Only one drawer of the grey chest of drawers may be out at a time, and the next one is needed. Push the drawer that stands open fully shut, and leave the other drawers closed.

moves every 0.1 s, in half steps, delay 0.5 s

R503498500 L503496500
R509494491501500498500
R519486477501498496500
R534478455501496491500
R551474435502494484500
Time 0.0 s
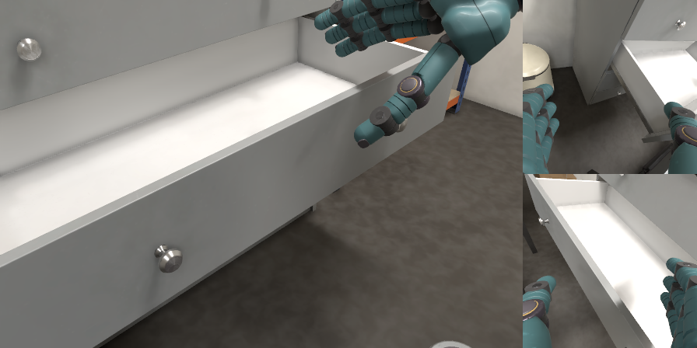C537 R534573415419558510492472596202t500381732i537616735m500616735r463616735e691453407 L366577308502559580591466523202t500620732i537383734m500383734r463383734e430438212

R560478422501492481500
R561486418501492478500
R559504417502490477500
R555524419500490476500
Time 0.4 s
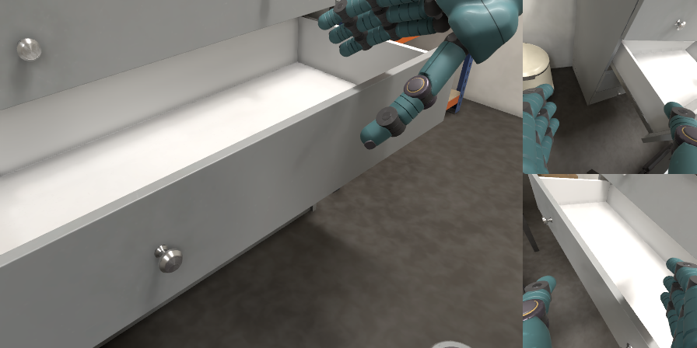C537 R536572413420559510491472596202t500381732i537616735m500616735r463616735e691450407 L366577308502559580591465523202t500620732i537383734m500383734r463383734e430438212

R547548430500488473500
R536570442501488471500
R522586459499488470500
R512594472500488468500
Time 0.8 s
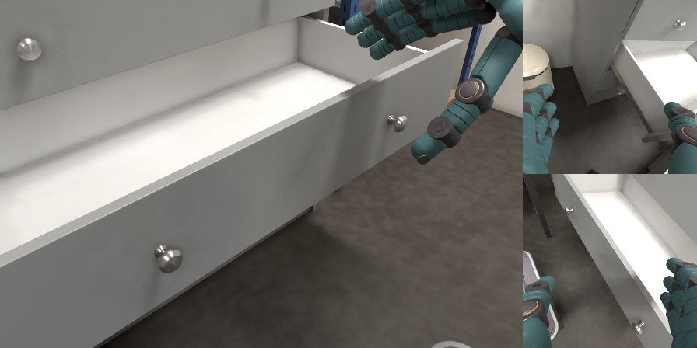C537 R548569396428569508484472595202t500381732i537616735m500616735r463616735e686430408 L366577308502559580591465523202t500620732i537383734m500383734r463383734e430438212

R503596485502488467500e338530562
R497596490502488467500e325530553
R492584497500488468500e329522538
R493562500501490474500
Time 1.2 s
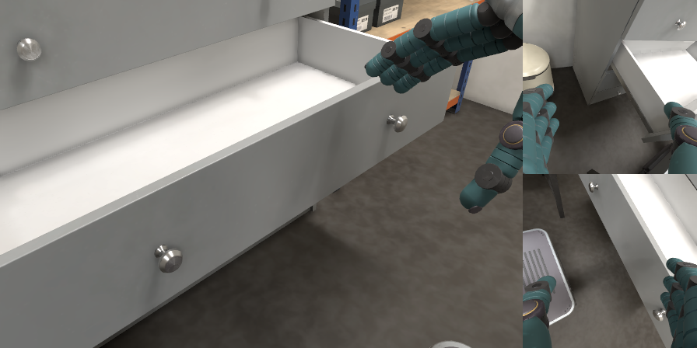C537 R556578384438578506475473593202t500381732i537616735m500616735r463616735e671425416 L366577308502560580591466524202t500620732i537383734m500383734r463383734e430438212

R496536502501494481500
hold
L503494500
hold
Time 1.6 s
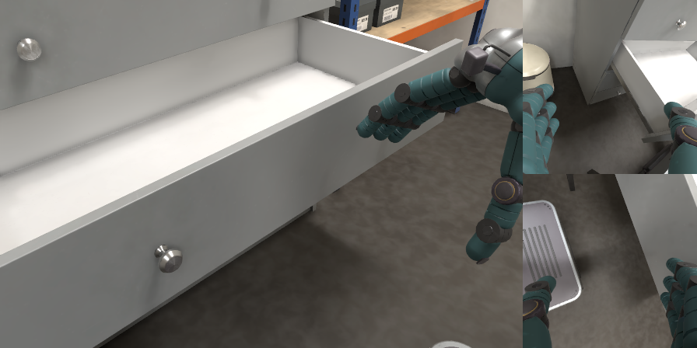C537 R557600380455589503462478590202t500381732i537616735m500616735r463616735e645434427 L366577308502560580591466524202t500620732i537383734m500383734r463383734e430437212

R501498498
hold
L502496501
hold
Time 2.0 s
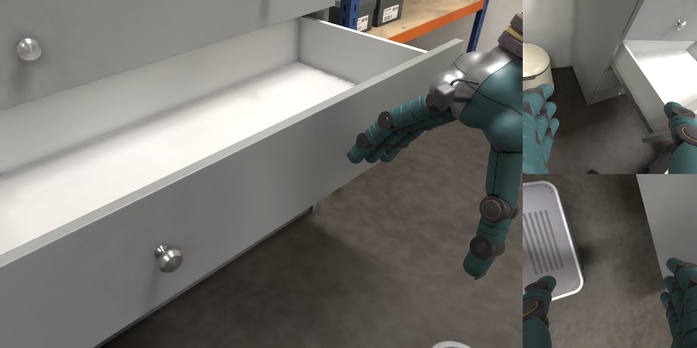C537 R557607380463593502457481588202t500381732i537616735m500616735r463616735e627436431 L366577308502560580591466524202t500620732i537383734m500383734r463383734e430437212

R504496498
hold
R503498500
hold
R499498502
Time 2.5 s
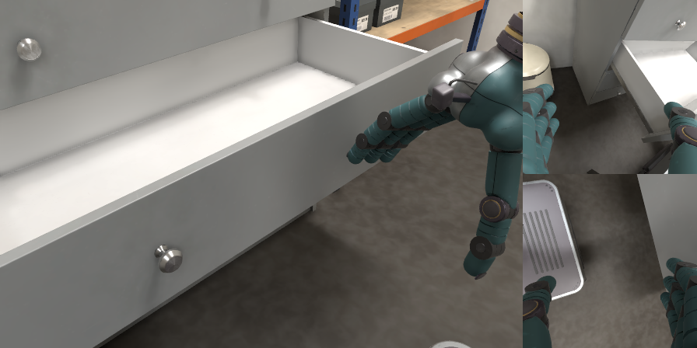C537 R557607380464593502457482588202t500381732i537616735m500616735r463616735e625435431 L366577308502559580591465523202t500620732i537383734m500383734r463383734e430438212

R489498512
R479498527502500501500
R470500535
R465500539502502501500
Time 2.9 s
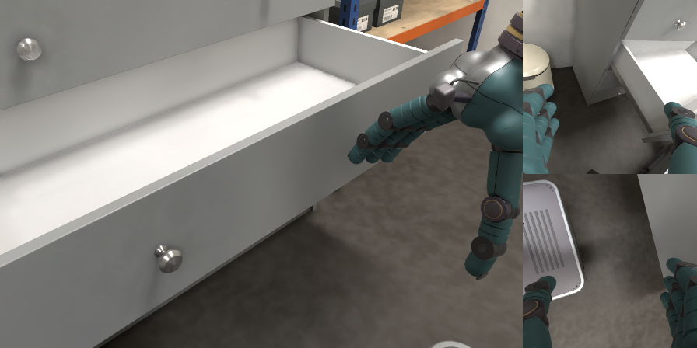C537 R557607380464593502457482588202t500381732i537616735m500616735r463616735e625435431 L366577308502559580591465523202t500620732i537383734m500383734r463383734e430438212

R457500550
R446498562502502504500
R431500581i500510497
R419504594503500502500i500517495m500507498
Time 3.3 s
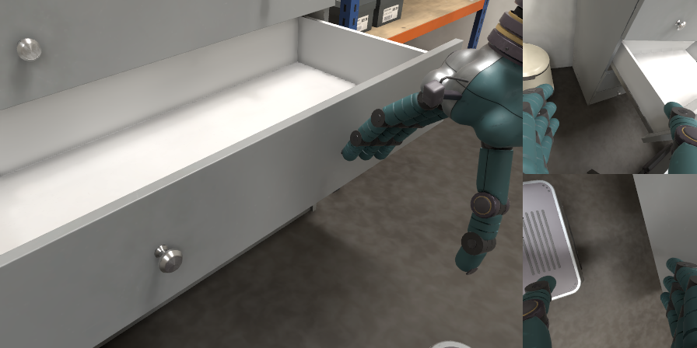C537 R554607383464593502457481588202t500381732i537616735m500616735r463616735e623434431 L366577308502559580591465523202t500620732i537383734m500383734r463383734e430438212

R413504598503500502500i500521493m500509497
R416502595503500502500i500522492m500508497
R419500594i500522491m500507497
R421498594506502502500i500522491e443498494
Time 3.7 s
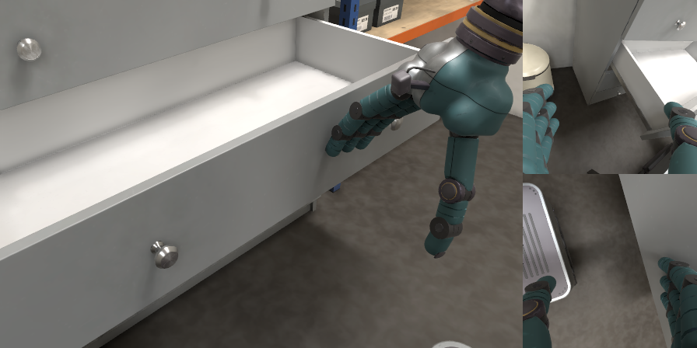C537 R545607393462593504459480589201t500381732i537602739m500610737r463616735e619432430 L366577308502559580591465523202t500620732i537383734m500383734r463383734e430438212

R420498595i500522491e446506493
R420498595507504505500i500522491e444508492
R419498597i500523491m500502499e443512491
R420498595507504505500i500523490m500499500e443516491
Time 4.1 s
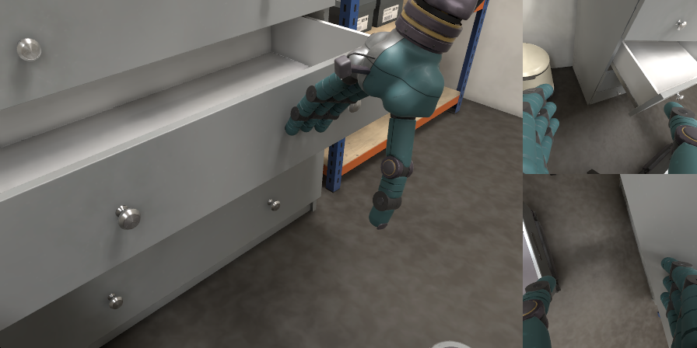C537 R529609410461592504459478589202t500381732i537609737m500617735r463616735e608429430 L366577308502560580591465524202t500620732i537383734m500383734r463383734e430438212

R425498592507504505500i500523490m500498501e444516489
R431498586i500523490m500497501e448522490
R444496573507504505500i500522490m500498501e460518491
R456494559507506505500i500522490e470518494
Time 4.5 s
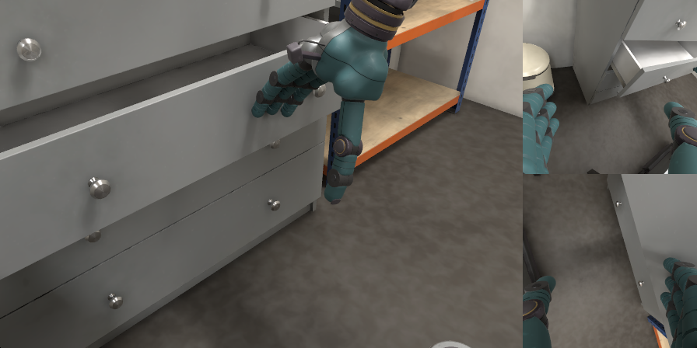C537 R515609425460592505459477588202t500380732i537612736m500619733r463616735e597429428 L366577308502560580591466524202t500620732i537383734m500383734r463383734e430437212

R469494544
R477496533i500517492
R483496527i500514493
R481496526505502503500i500511495
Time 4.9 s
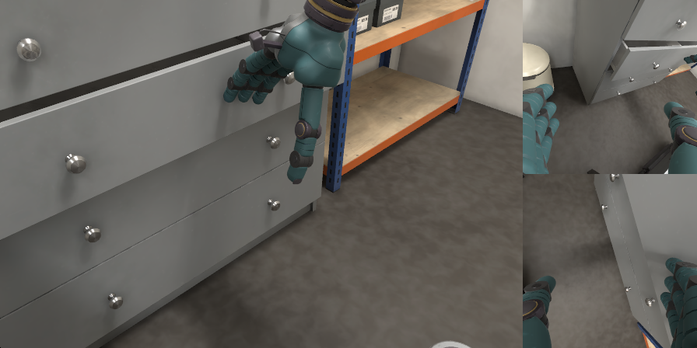C537 R499610443459591506459476588202t500380732i537616735m500618734r463616735e585432426 L366577308502560580591465524202t500620732i537383734m500383734r463383734e430437212

R483498524i500512494
Ri500516493
R489500512
Ri500521491
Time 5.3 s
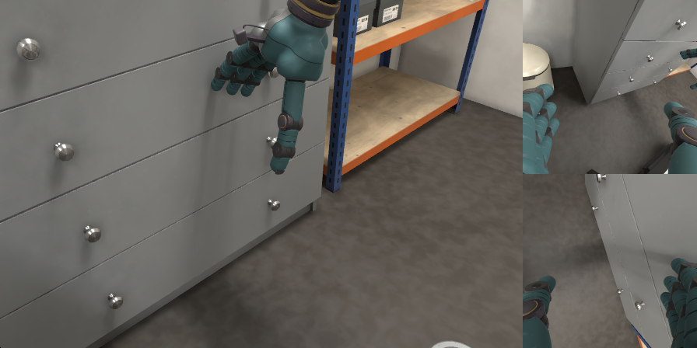C537 R493610450458590508461474588202t500380732i537623732m500617734r463617735e580434424 L366577308502559580591465523202t500620732i537383734m500383734r463383734e430437212

R493498507i500522491
R501498498496498495500i500523490
R513496485i500524490
R533492464i500523490
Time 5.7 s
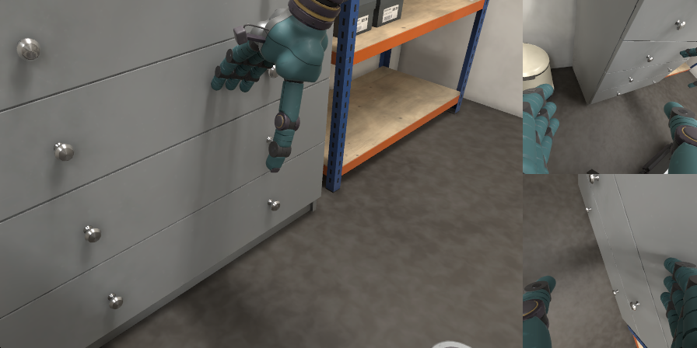C537 R492610452455589512463470588202t500380732i537613736m500617734r463617735e583436426 L366577308502559580591465523202t500620732i537383734m500383734r463383734e430438212

R551484448
R563480435i500499500
R564474430i500485507
R565468429i500483508
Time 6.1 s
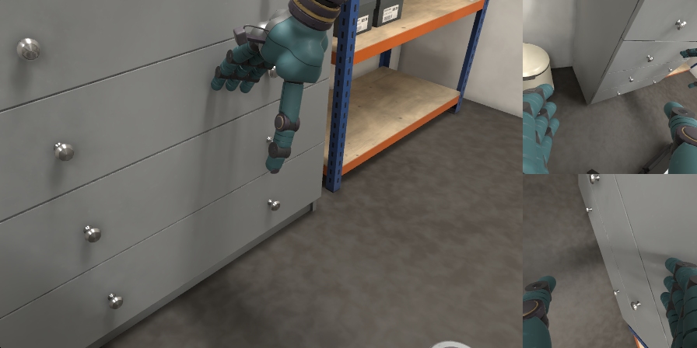C537 R492610452455589512463470588202t500381732i537615735m500617734r463617735e583436426 L366577308502559580591465523202t500620732i537383734m500383734r463383734e430438212

R563464432i500487506
R551468445e536474501
R534478463e526486501
R517488483
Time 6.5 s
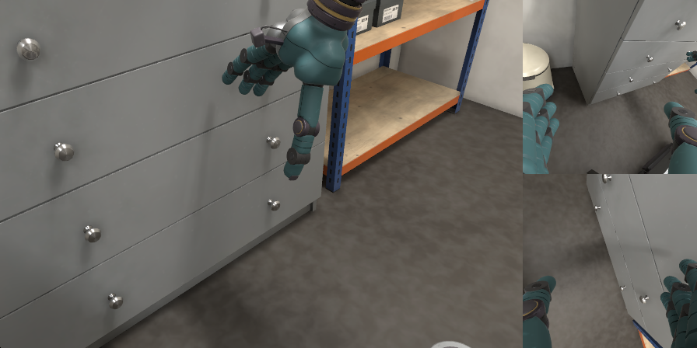C537 R501607441457589511463471588202t500381732i537633727m500617734r463617735e589431427 L366577308502559581591465523202t500620732i537383734m500383734r463383734e430438212

hold
hold
hold
R504496498
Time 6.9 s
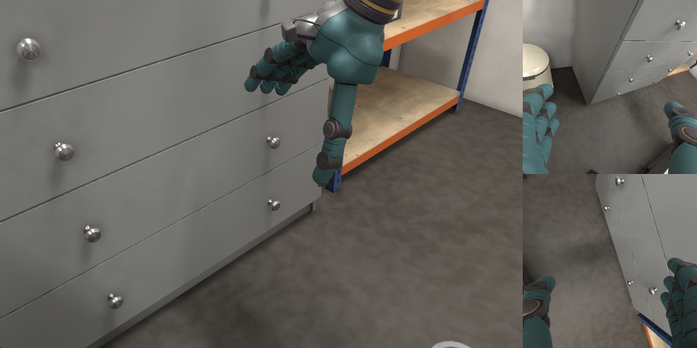C537 R512600429457589512463470588202t500380732i537618734m500617734r463617735e599424428 L366577308502559581591465523202t500620732i537383734m500383734r463383734e430438212

hold
hold
hold
hold
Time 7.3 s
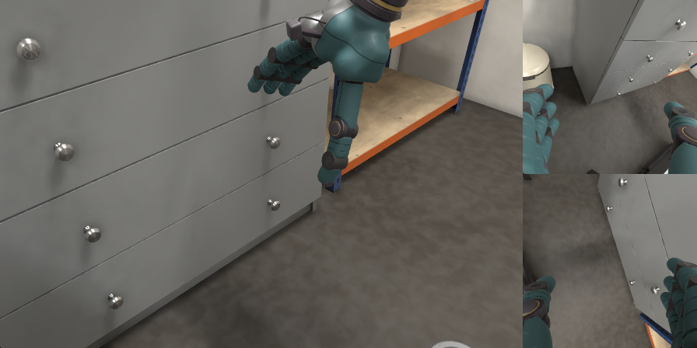C537 R513600427457590510462472588202t500380732i537617735m500617734r463617735e602423428 L366577308502559580591465523202t500620732i537383734m500383734r463383734e430438212

hold
hold
hold
hold
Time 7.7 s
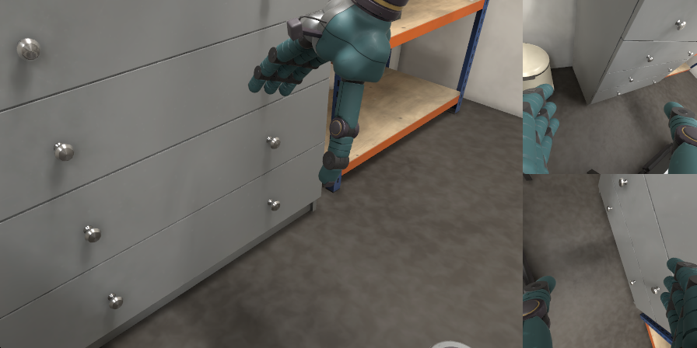C537 R514600427457590510462472588202t500380732i537617735m500617734r463617735e602423428 L366577308502559580591465523202t500620732i537383734m500383734r463383734e430438212

hold
hold
hold
hold
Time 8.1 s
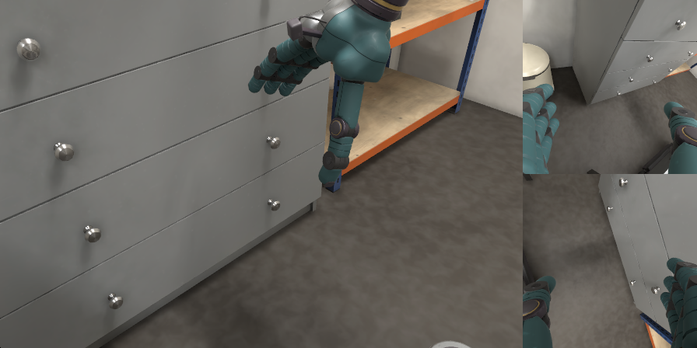C537 R514600427457590510462472588202t500380732i537617735m500617734r463617735e602423428 L366577308502559580591465523202t500620732i537383734m500383734r463383734e430438212

hold
hold
hold
hold
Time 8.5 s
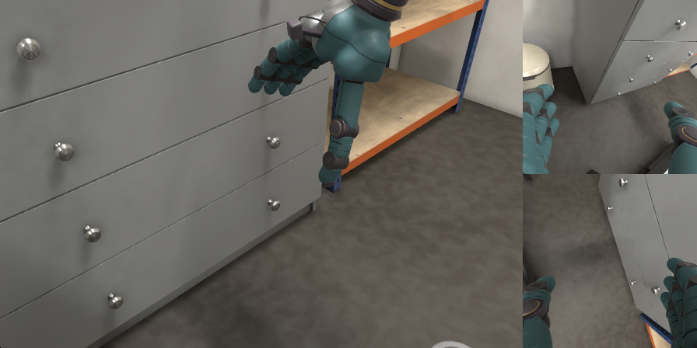C537 R514600427457590510462472588202t500380732i537617735m500617734r463617735e602423428 L366577308502559580591465523202t500620732i537383734m500383734r463383734e430438212

done
